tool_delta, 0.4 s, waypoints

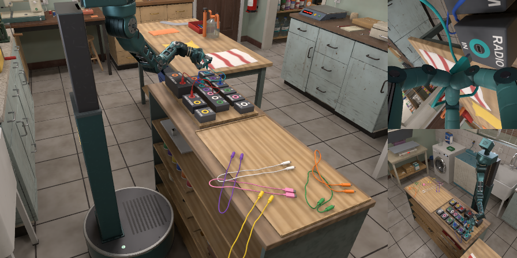R 90 721 1863, 58 64 50, -80 36 48, 1, tips 0 -10 136, 5 3 134, -9 5 136. Base. Camera 1717, 1 54 84, 100 -1 0

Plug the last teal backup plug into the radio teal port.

R517507510491498497499t500509494i492495494m512493490 B500500500
